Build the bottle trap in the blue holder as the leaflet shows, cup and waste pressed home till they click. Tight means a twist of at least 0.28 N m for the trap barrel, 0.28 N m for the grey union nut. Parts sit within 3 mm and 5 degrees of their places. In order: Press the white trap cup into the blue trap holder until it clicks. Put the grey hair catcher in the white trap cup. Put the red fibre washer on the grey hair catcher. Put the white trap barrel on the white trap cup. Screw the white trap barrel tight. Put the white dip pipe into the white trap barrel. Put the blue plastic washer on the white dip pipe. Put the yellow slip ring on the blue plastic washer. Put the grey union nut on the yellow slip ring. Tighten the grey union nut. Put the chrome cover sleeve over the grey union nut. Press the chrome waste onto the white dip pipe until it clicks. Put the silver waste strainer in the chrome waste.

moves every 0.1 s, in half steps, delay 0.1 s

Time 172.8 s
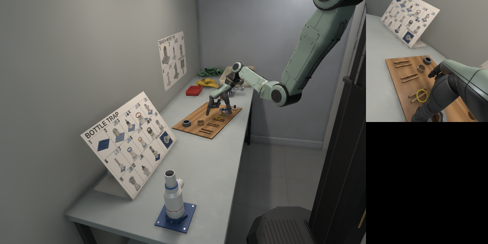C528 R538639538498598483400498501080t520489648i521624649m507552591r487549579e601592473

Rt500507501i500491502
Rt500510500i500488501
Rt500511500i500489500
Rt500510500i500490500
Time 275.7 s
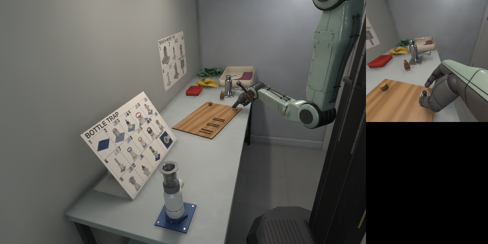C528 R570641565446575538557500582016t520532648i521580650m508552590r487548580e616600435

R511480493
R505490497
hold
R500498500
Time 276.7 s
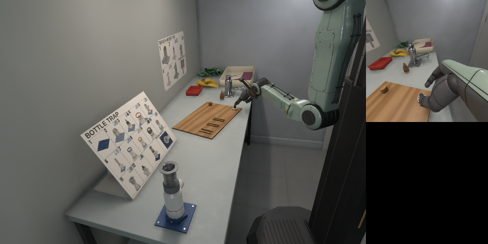C528 R573636563446575538557500582016t520532648i521580650m508552590r487548580e617600433

R479534514
R492526504
R501516498
hold
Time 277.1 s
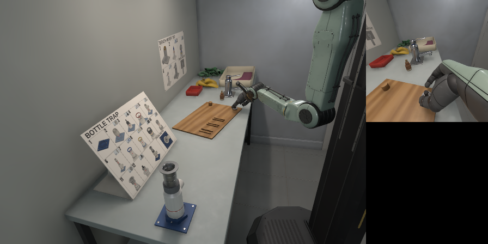C528 R568643566445575538556499583016t520532648i521580650m508552590r487548580e616600436

R500500500
hold
hold
hold
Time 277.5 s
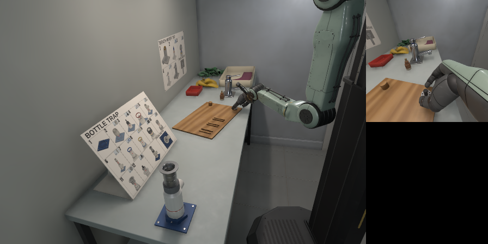C528 R569644566445575538556499583016t520532648i521580650m508552590r487548580e616600436

R501500498t500501500i500499500
Rt500504500i500496500
Ri500496500
Rt500504500i500495500
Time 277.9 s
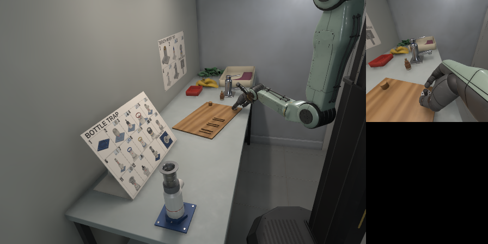C528 R569644565445575538556499583012t520534648i521578650m508552590r487548580e616600436

Rt499503500i500495500
Rt500503500i501495500
Rt500503500i501495500
Rt500504500i501495500
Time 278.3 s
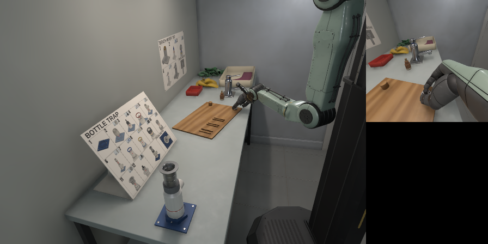C528 R569644565445575538556499583005t520538648i521572650m508552590r487548580e616600436

Ri500495500
Rt500501500i500497500
Rt500503499i500496498m500500499r500500499
Rt501508498i502492497m500500496r500500497
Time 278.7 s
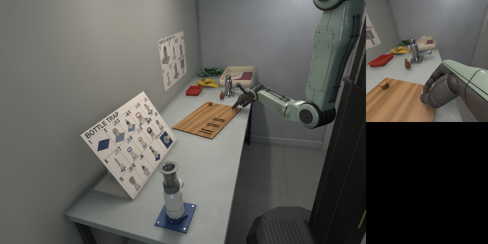C528 R569644565445575538556499583002t520539649i522568651m508552590r487548580e616600436

Rt501513496i502489496r500500496
Rm500500496r500500496
Ri501488496m500500496r500500497
Ri502488496m500500496r500500497
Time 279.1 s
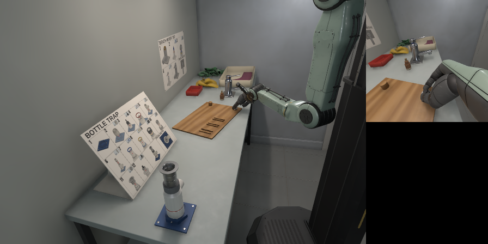C528 R569644565445575538556499583000t519541648i522568650m508552585r487548575e616600436

R495490496m500500496r500500497
R485478489m500500496r500501497
R466472475500498500500m500500496r500501497
R446472458500494500500
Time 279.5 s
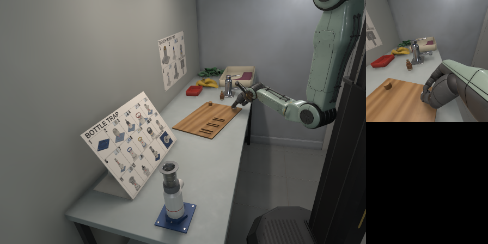C528 R566641564445575538556499583000t519541648i522568650m508553580r487549571e616600436

R431472447500488500500t502511497m500501497r500501497
R424472440499486502500
R424472436499484502500
R424472434500482500500r500502499
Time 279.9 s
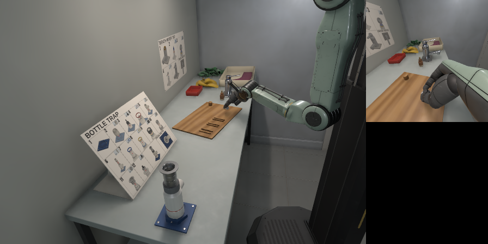C528 R551634551442574534549499587000t519541648i522567650m508554576r487550568e618600432

R425474432499480502500
R427474431497480501500
R428474429498480499500
R428474429499478502500
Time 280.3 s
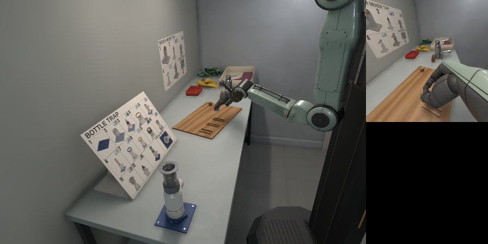C528 R534628536439575526537499593000t519541648i522567650m508554576r487552567e621600431

R431474428499478502500
R436474425497478501500
R437472421497478501500
R437474421500476500500
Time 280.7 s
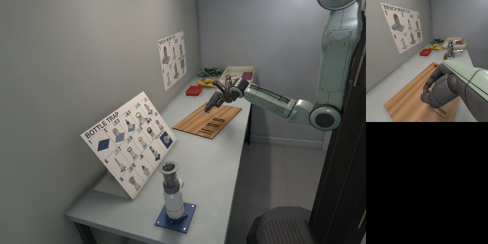C528 R520623519435574516523500597000t519541648i522567650m508554576r487552567e623600432

R439474420500476500500
R442474419497476501500
R445474415497476501500
R447472414500476500500
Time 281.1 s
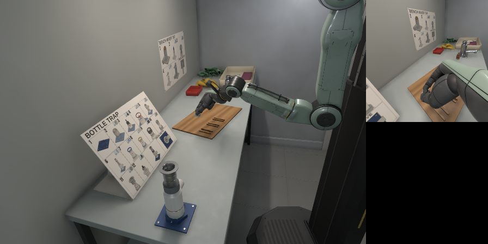C528 R506617500433574505507499600000t519541648i522567650m508554576r487552567e622600434

R450472413500476500500
R452474412497476501500
R455474410497476501500
R458474409498476499500
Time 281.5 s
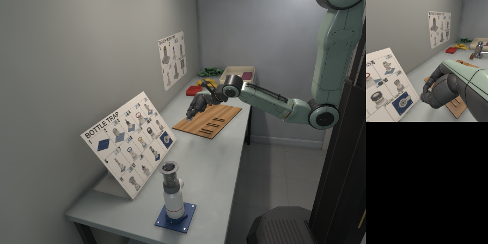C528 R496611480433574494490499599000t519541648i522567650m508554576r487552567e620600436

R460474408498476499500
R463474406500476500500
R467474406499476502500t503512497i501489496
R469476404497476501500
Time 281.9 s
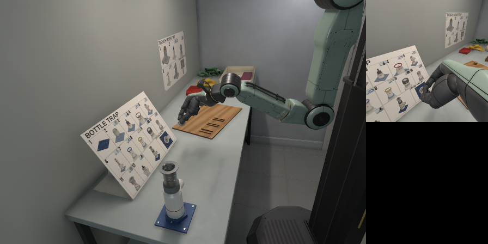C528 R487605459436575483473499596000t519541648i522567650m508554576r487552567e615600437

R472474403498478499500
R474476402498478499500
R479476401498478499500
R483478400500478500500
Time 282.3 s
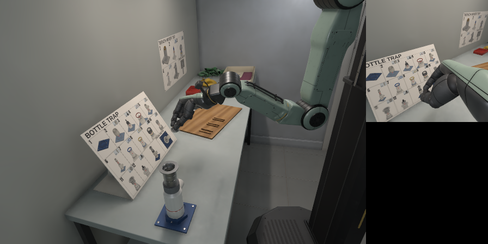C528 R482600437439574473458499591000t520541648i522567650m508554576r487552567e609600436

R484476398500478500500
R488478400498480499500
R490478400498480499500
R492480399498480499500
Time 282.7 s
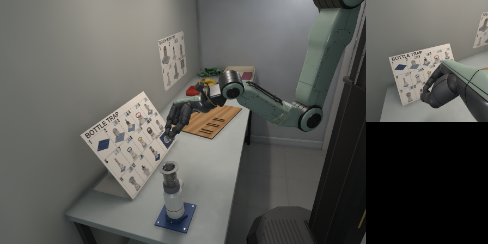C528 R479595414444575464445499584000t520541648i522567650m508554576r487552567e603599433

R497480398500482500500
R501482398500484500500
R503484404498484499500
R502488415498486499500
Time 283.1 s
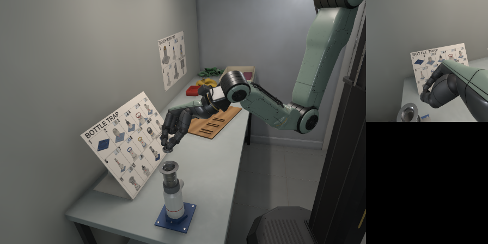C528 R479591391449575457435499576000t520541648i522567650m508554576r487552567e596598428

R502498434498492499500
R504504453
R503510476500498500500
R501510492
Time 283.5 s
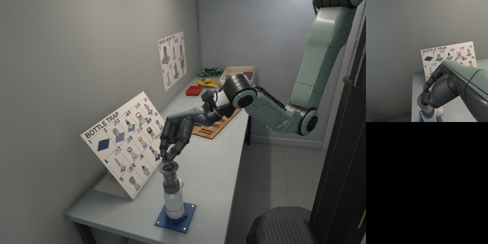C528 R480591378451575455432500573000t520541648i522567650m508554576r487552567e593596423

R500508500
R499504502498498499500
R499502502
hold
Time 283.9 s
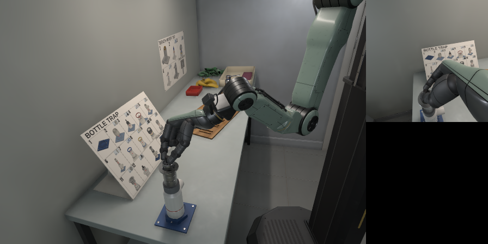C528 R480592378452574454431500572000t520541648i522567650m508554576r487552567e593597423

hold
R499500497511500491500
R495502494521500479500
R492502493522500476500
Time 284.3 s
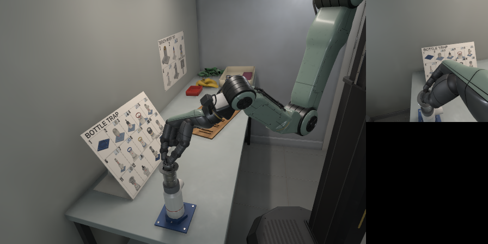C528 R480592378456579458431499572000t520541648i522567650m508554576r487552567e592596422

R492502493519500479500
R495502494512500489500
R499504497
R499506497501500498500
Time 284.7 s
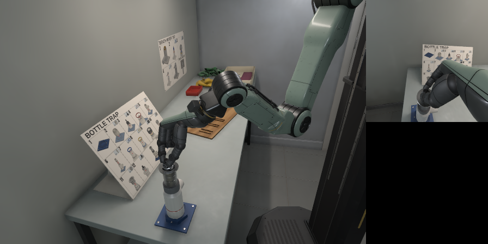C528 R479594377466588468431499572000t520541648i522567650m508554576r487552567e583592415

R497506497498500499500
R498506499494500506500t501512496
R503508503490500512500
R508508507484500516500
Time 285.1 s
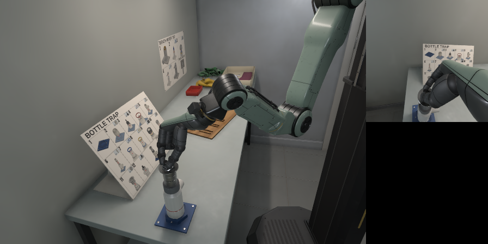C528 R478595376463586465431500572000t520541648i522567650m508554576r487552567e584593416

R508510509482500517500
R508510507484500516500
R506508506487500515500
hold
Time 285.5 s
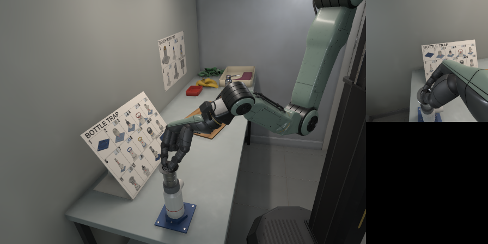C528 R480597377454577456431500572000t520541648i522568650m508554576r487552567e593596422

R501502503
hold
R500502500
hold
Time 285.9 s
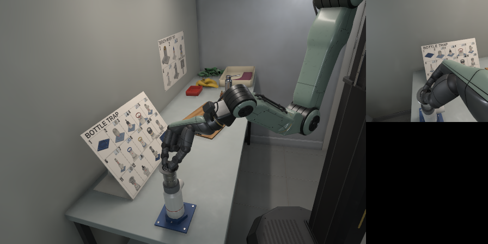C528 R480597378452575454431500572000t520541648i522568650m508554576r487552567e596597424

R500500500499500502500
hold
hold
Rt501509497i501492497
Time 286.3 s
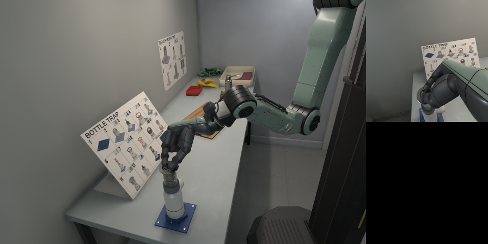C528 R480597378451574454431499572000t520541648i522568650m508554576r487552567e596597425

Rt500503499i500497499
Rt500499500i500501500
R502498501
R503488503t500499500
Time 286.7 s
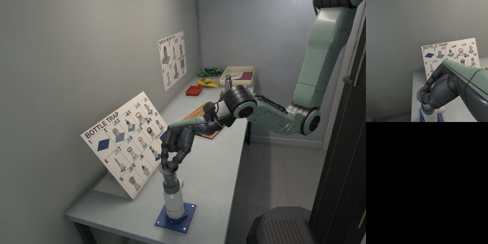C528 R480597378451574454431499572002t519540648i522569650m508554576r487552567e596597425

R508476507t500499500i500501500
R514456515t500497500i499503500
R521438521t501493500i499509500m500500502r500498503
R526424525t500491500i498511500m500500505r500497507
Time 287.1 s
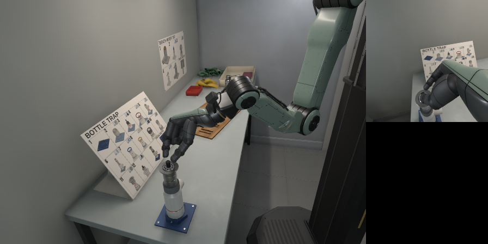C528 R482590380451574454431499572006t519538648i521571650m508554576r487552568e596597424

R528420526t500489500i499512500m500499505r500497508
R523432520501500498500t500489500i499511500m500499508r500499507
R517452514i499508500m500500505r500500505
R508472509t500497500m500501504r500500503
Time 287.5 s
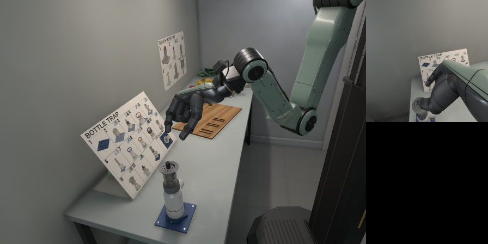C528 R488574385451574454431499572026t519524648i520587650m508552584r487549577e592596423

R503486505m500500503
R501494503m500500503r500500501
hold
Rm500500502
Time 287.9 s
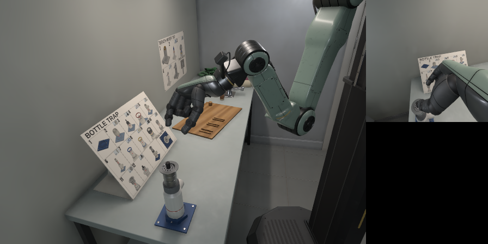C528 R489571386452575454431500572029t519523648i519589650m508553588r487549579e590595422

hold
hold
hold
hold
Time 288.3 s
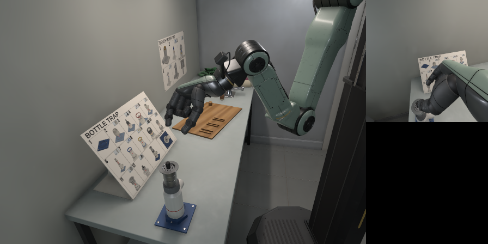C528 R489571386452575454431500572029t519523648i519589650m508552590r487549580e590595422

hold
hold
hold
hold
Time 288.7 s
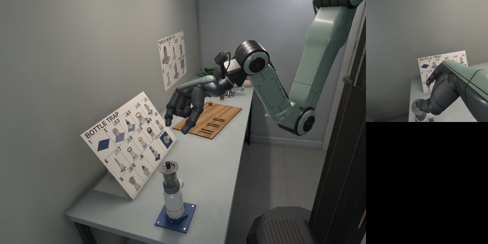C528 R489571386452575454431500572029t519523648i519589650m508552590r487549580e590595422

done
